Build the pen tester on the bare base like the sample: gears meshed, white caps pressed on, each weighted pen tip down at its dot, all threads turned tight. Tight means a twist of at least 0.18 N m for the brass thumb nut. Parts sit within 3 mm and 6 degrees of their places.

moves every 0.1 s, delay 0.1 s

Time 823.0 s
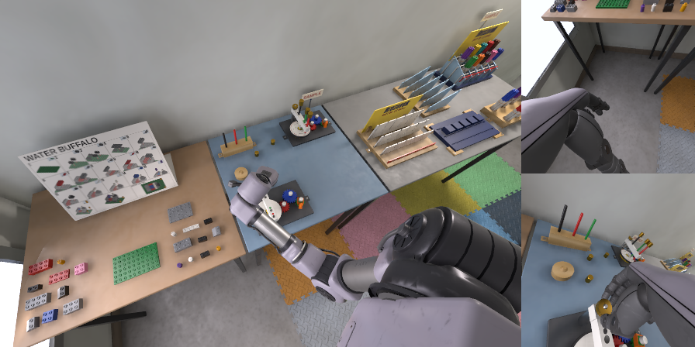C560 R504683342500600500540500592018t509530623i522564625m505561624r489540560l473538555e549653262 L478700163554584503579451463096t515512623i526395624m505394625r484394622l460398603e525611102 E447560

Rt512516495i499492497m500493497l500501498
Rt512514497i499493498m500494498r500501498l500501498
Rt508510498i499495499m500496498
R499500501500501500500t502504500i500498500m500498500r500500501l500500501
R499500501500500500500t498501500i500499500m500501500
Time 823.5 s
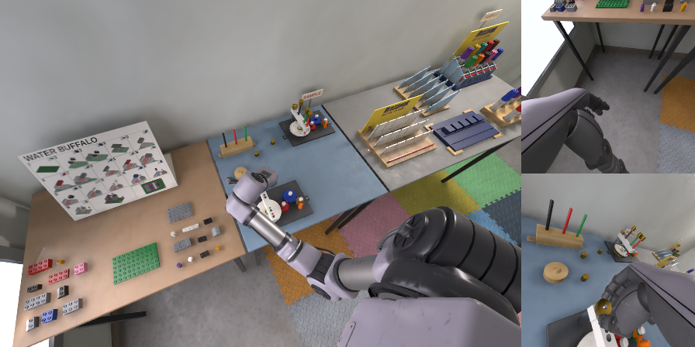C560 R504683342500600500543500590020t511528624i522565625m505562625r488542557l473539552e548653262 L478700163554584503579451463096t515512623i526395624m505394625r484394622l460398603e525611102 E447560

R499500500500493500500t499500500i500501500
R499500500500483500500t500500499
R500500500500473500500t501500499m500501499
R499500500500465500500t501498500i500503500m500503500
R500500500500461500500t500497500m500503500
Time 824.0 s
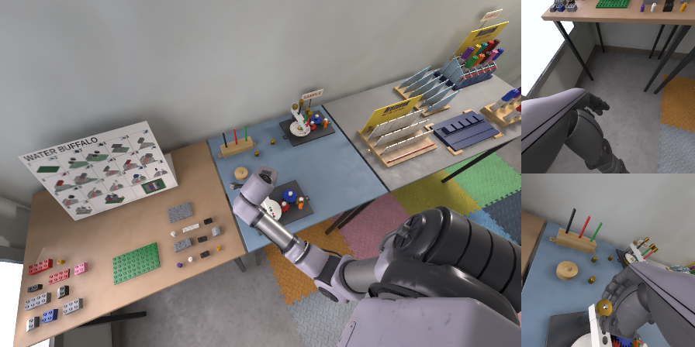C560 R504683343501600500510500599024t510527624i522567625m505565625r488541558l473539553e556654261 L478700163554584503579451463096t515512623i526395624m505394625r484394622l460398603e525611102 E447560

R500500500500462500500t505501501i500497500r500499508l500499506
R501500500500468500500t505505501i499495500
R500500500500475501500i499494500r500499506l500499505
R500499500500486501500t501507499i500496499m500498500
R500500500500497500500t502520493i499490496m500492497r500500498l500500498
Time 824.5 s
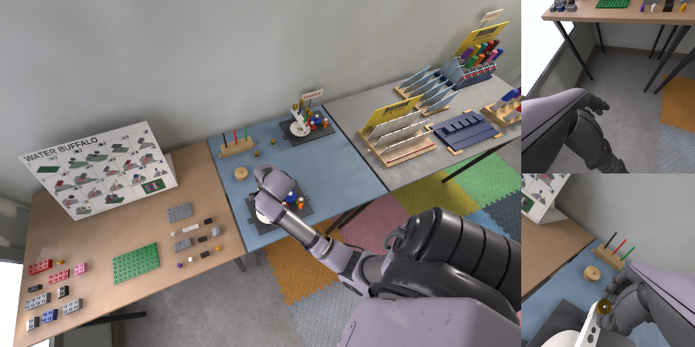C560 R504683343500600500461500592023t515527625i522565626m505566625r489540566l473538560e571654265 L478700163554584503579451463096t515512623i526395624m505394625r484394622l460398603e525611102 E447560

R500500500500512500500t502530488i499484494m500487495r500500497
R500500500500526500500t502526490i499485495m500490496r500500497
R499500501500541501500t502522492i499486496m500492497r500500497l500500498
R500499501500549500500t504516495i499489497m500494498r500500497l500500498
R500499501500547500500t507518495i499489497m500493498r500500497l500500498
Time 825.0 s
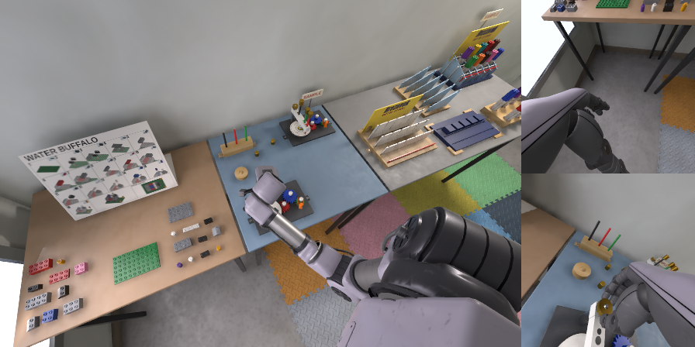C560 R504683342499600500510500599019t509530624i522564625m505564624r489540561l473538556e557654261 L478700163554584503579451463096t515512623i526395624m505394625r484394622l460398603e525611102 E447560

R501499500501537499500t510520494r500501497l500500498
R500499500501520499500t510521493i499488496m500492497r500501497l500500498
R498500501500508500500t510519494m500496498l500501498
R499500501t510517495i499490497m500497499r500501498l500501498
Rt510516495i499491497l500501498
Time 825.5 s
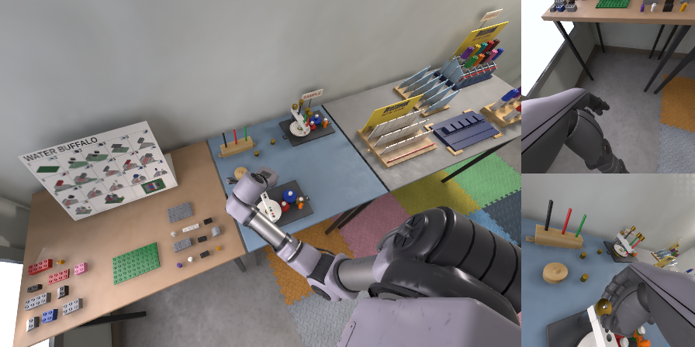C560 R504683342500600501544499590018t509530624i522564625m505562624r488542557l473539552e548653262 L478700163554584503579451463096t515512623i526395624m505394625r484394622l460398603e525611102 E447560

Rt508512497i499493498m500498499
Rt503504499i500497499m500499499r500500501l500500501
Rt499500500i500499500m500500499r500499501
Rt500499500i500501500
Rm500501500
R499499500t501499500i500501500
Rt501498500i500503500m500503500
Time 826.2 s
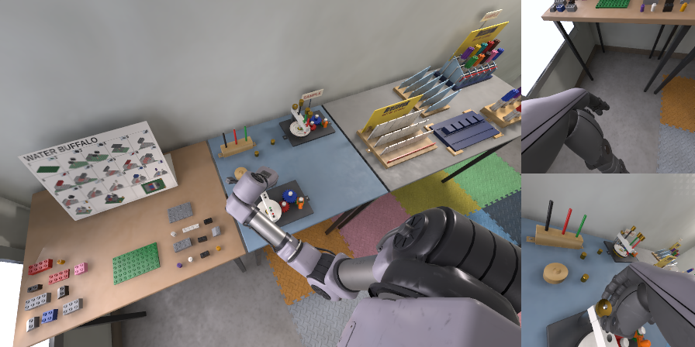C560 R504683342500600501543500590022t508528624i522566625m505563624r488541557l473539553e548653262 L478700163554584503579451463096t515512623i526395624m505394625r484394622l460398603e525611102 E447560

Rt503494500i501506500m500507501r500500503l500499502
R500498500t505494500i500504500m500508501r500499505l500499504
R500490500t505497501m500505501r500499506l500499505
R499481502500499500500t504503501i500497500m500499501r500499506l500500504
R492479511500495499500t502506501i499494500m500496501r500500504
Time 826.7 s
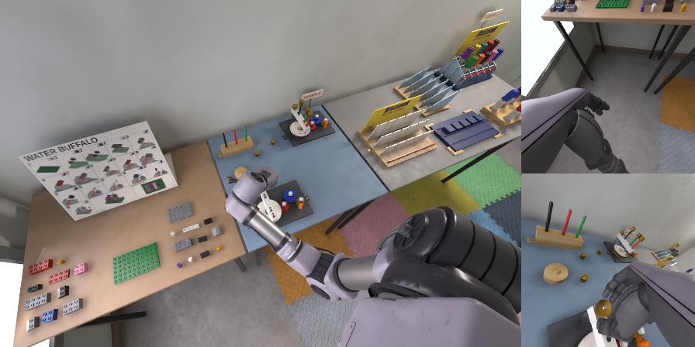C560 R504680342500600501543500590034t514522624i523571626m505571625r489540563l473538558e547653263 L478700163554584503579451463096t515512623i526395624m505394625r484394622l460398603e525611102 E447560

R486483521501490499500t501506500m500495500l500500501
R480488529501486499500t500505499i500498499m500498499
R478491532501483500500t501510498i500495499m500495499r500500498l500500499
R476493535502481500500t500500499i500501500m500499500r500500501l500500501
R477494534502481500500t500497501i500501501r500500501l500500501
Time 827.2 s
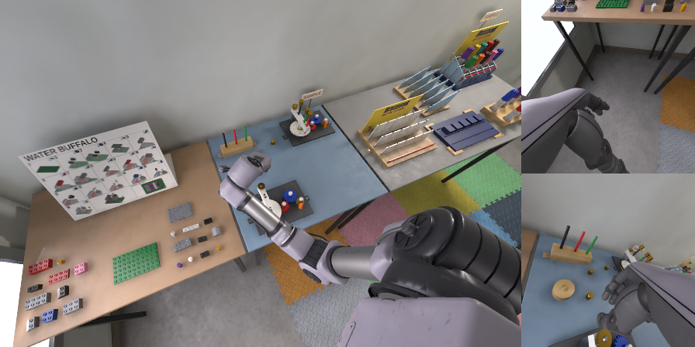C560 R495673355501600502523498597016t515533624i522563625m505565625r489540565l473538559e543651276 L478700163554584503579451463096t515512623i526395624m505394625r484394622l460398603e525611102 E447560

R476495534502481500500r500500501
R476495535502481501500
R476496535502481501500
R477497534502481501500
R476497535502481501500
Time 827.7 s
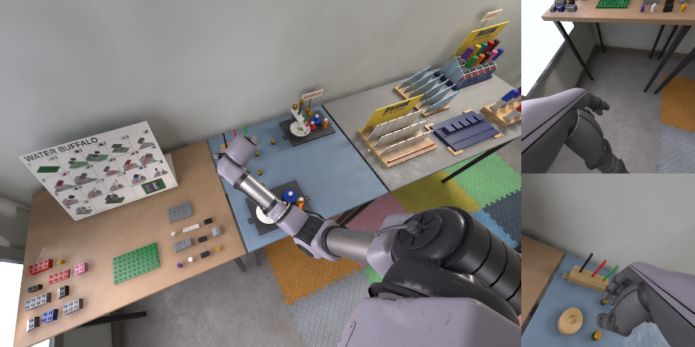C560 R482671373500600505489495599023t515528625i522566626m505566625r489540566l473538560e539646291 L478700163554584503579451463096t515512623i526395624m505394625r484394622l460398603e525611102 E447560

R477497534502482501500
R476498535502481501500
R476499535502481501500
R477500535502481501500
R477500534502482502500
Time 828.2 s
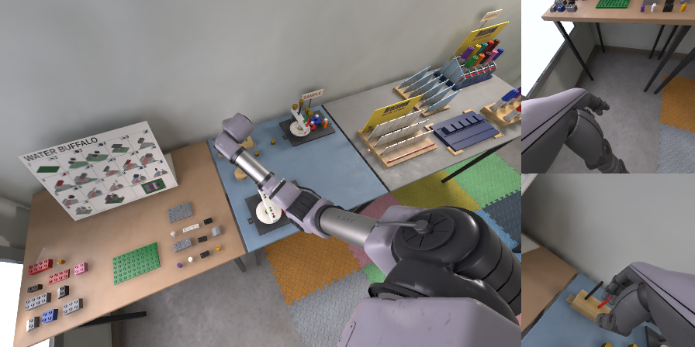C560 R470670391497600507457493590023t515528625i522566626m505566625r489540566l473538560e533636305 L478700163554584503579451463096t515512623i526395624m505394625r484394622l460398603e525611102 E447560

R479502530502484502500
R483503524502487501500
R490502513501492501500
R496501505
hold
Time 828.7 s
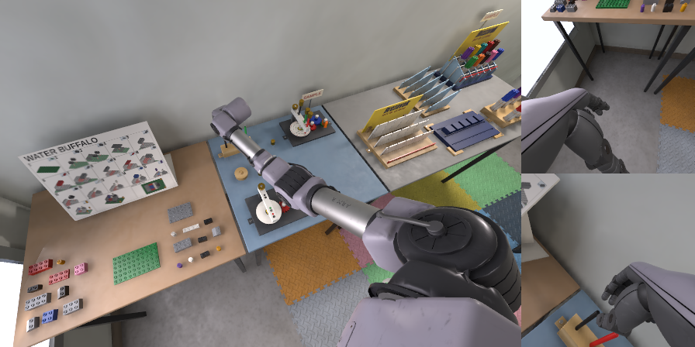C560 R461670402494599508438490578023t515528625i522566626m505566625r489540566l473538560e526626314 L478700163554584503579451463096t515512623i526395624m505394625r484394622l460398603e525611102 E447560

hold
R500511498
R500522496
R501525496
R500519498
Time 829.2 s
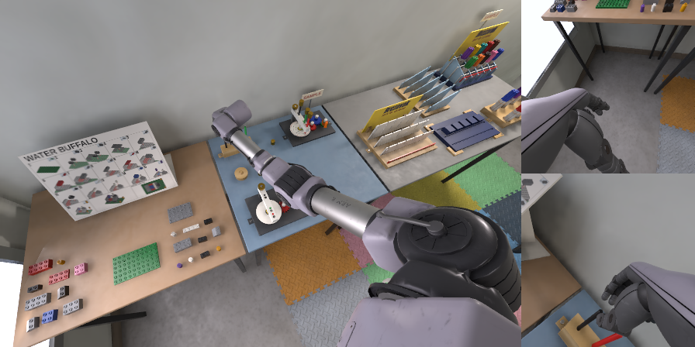C560 R462676402493599508438490578023t515528625i522566626m505566625r489540566l473538560e526627313 L478700163554584503579451463096t515512623i526395624m505394625r484394622l460398603e525611102 E447560

R500510500
hold
hold
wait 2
R500499501t500504499i500497499m500499500
Rt500507499i499493499m500496500
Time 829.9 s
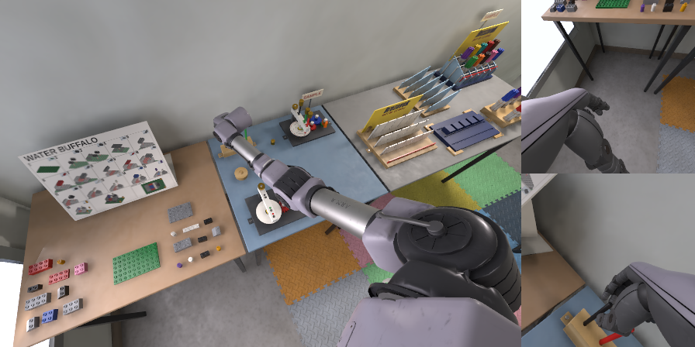C560 R462680401493599508438490578023t515528625i522565626m505566625r489540566l473538560e526627312 L478700163554584503579451463096t515512623i526395624m505394625r484394622l460398603e525611102 E447560

Rt500506500i499494500
Rt500504500m500495500
Rt500503500i500495500m500495500
Rt500504500i499494500m500495500
Rt500504500i499494500m500495500
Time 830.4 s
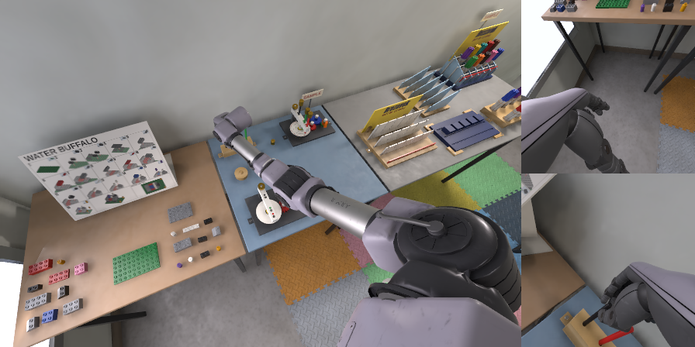C560 R462679402493599508438490578007t515536624i521557626m505559625r489540566l473538560e526627313 L478700163554584503579451463096t515512623i526395624m505394625r484394622l460398603e525611102 E447560

Rt500504500i499495500m500495500
Rt500499500i500499499m500495500
Rt500504499i500497499m500499499r500500499l500500499
R500501500t501506498r500500497l500500497
Rt501507498i500497499m500500499
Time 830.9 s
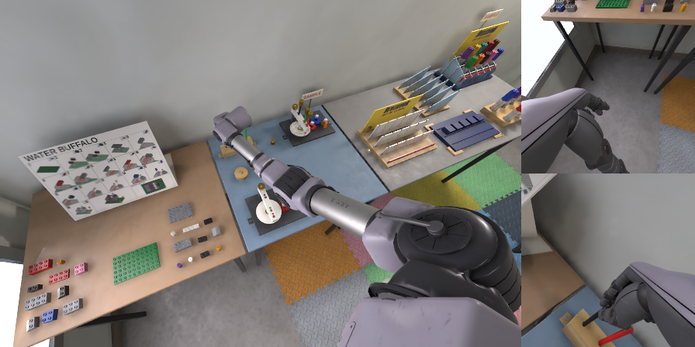C560 R462679402493599508438490578002t515537625i521553626m505555625r489540566l473538559e526627313 L478700163554584503579451463096t515512623i526395624m505394625r484394622l460398603e525611102 E447560

R500499500m500498499r500500497l500500497
R500489500i500496499
R500479500
R500472500t500505499r500501498l500501499
R501471498
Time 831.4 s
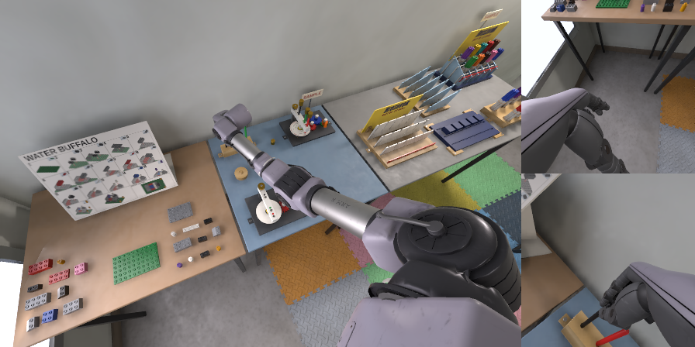C560 R462674402493599508438489578001t515538624i521553626m505555625r489540562l473538556e527627313 L478700163554584503579451463096t515512623i526395624m505394625r484394622l460398603e525611102 E447560

R507472487500501500500
R514473474501503500500
R520477460501504500500
R522480453500505500500
R523482449500505500500
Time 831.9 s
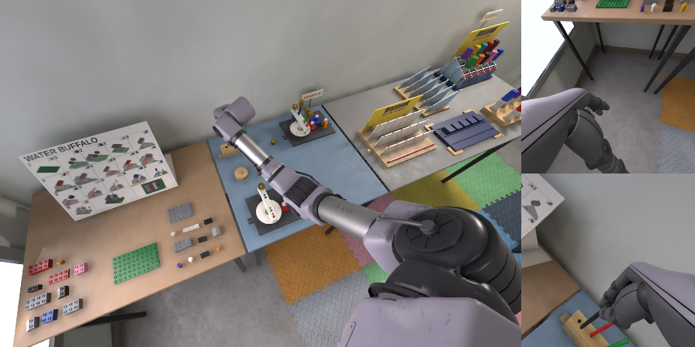C560 R468660390493599510442488580001t515538625i521553626m505555625r488541560l473539555e537638305 L478700163554584503579451463096t515512623i526395624m505394625r484394622l460398603e525611102 E447560

R523484448500505499500
R522487448500505499500
R522489448500505500500
R524490447500505500500
R525492448500505499500
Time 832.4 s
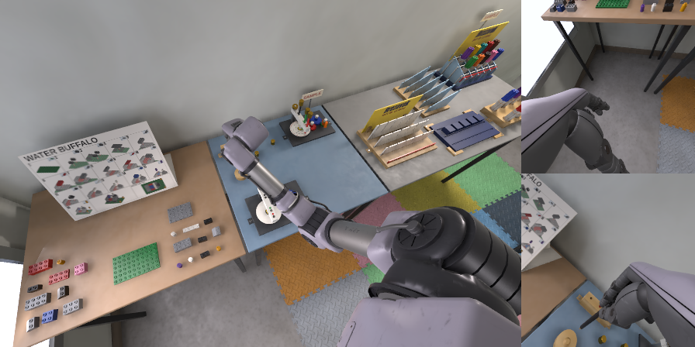C560 R480653364494599512450487585001t515538625i521553626m505555625r488541560l473539555e546649286 L478700163554584503579451463096t515512623i526395624m505394625r484394622l460398603e525611102 E447560

R527494449500505499500
R530496449500505500500
R536500454500505500500
R540503459500505499500
R539508470500504499500
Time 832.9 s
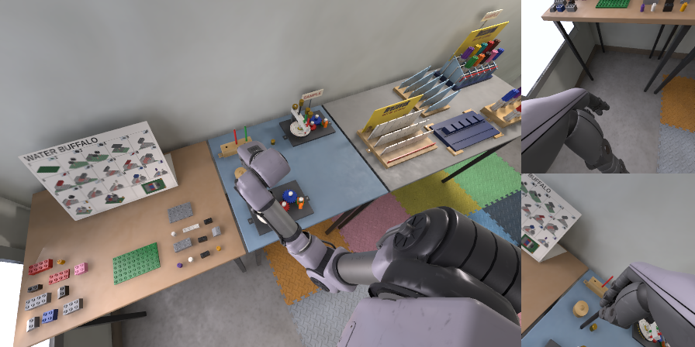C560 R496650339495599514458485589001t515538625i521553626m505555625r488541560l473539555e552654259 L478700163554584503579451463096t515512623i526395624m505394625r484394622l460398603e525611102 E447560

R534511481500503499500
R521509491500502499500
R508503497
R500500500
R499500501500500500500
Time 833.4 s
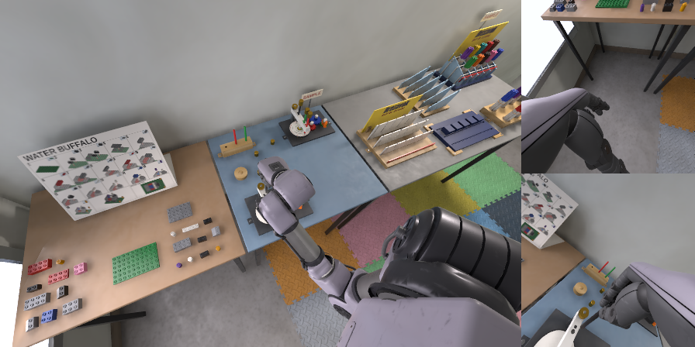C560 R507653332496599514461485591001t515538625i521553626m505555625r488541560l473539555e561654251 L478700163554584503579451463096t515512623i526395624m505394625r484394622l460398603e525611102 E447560

hold
R500500499
R498500495
R497501492
hold
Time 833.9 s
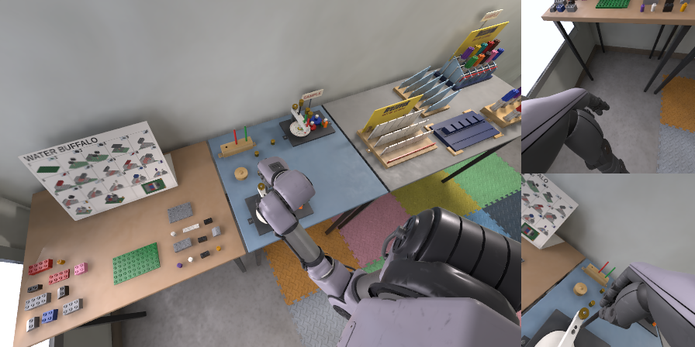C560 R507653331496599514461485591001t515538625i521553626m505555625r488541560l473539555e559653248 L478700163554584503579451463096t515512623i526395624m505394625r484394622l460398603e525611102 E447560

R499500498t502506498i500497499
hold
hold
R502504503497500502500
R503507507494500503500
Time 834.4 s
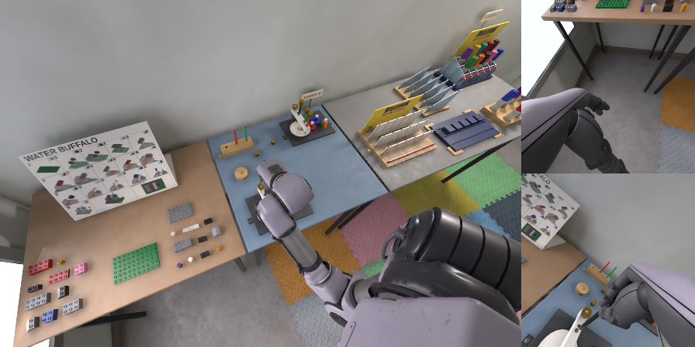C560 R506654330496599514461486591001t515538624i521553626m505555625r488541560l473539555e560654249 L478700163554584503579451463096t515512623i526395624m505394625r484394622l460398603e525611102 E447560

R505509511491500504500
R505509512490500505500
R506509513487500506500
R507507515485500507500
R508506517484500507500
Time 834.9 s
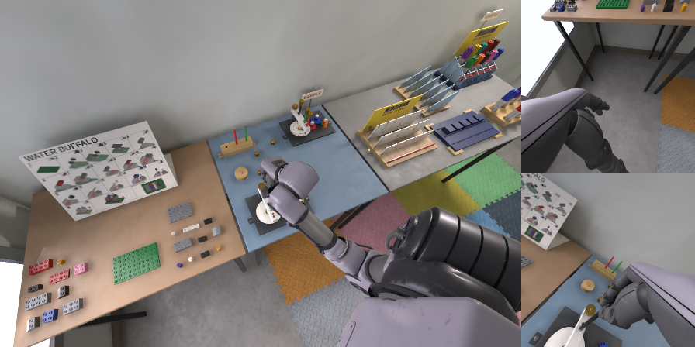C560 R508659335488599496462499592001t516538624i521553626m505555625r488541560l473539555e585650276 L478700163554584503579451463096t515512623i526395624m505394625r484394622l460398603e524611102 E447560

R507505516485500506500
R505506510488500505500
R503506505t500505499
R499505499501500501500
R496504494506500498500
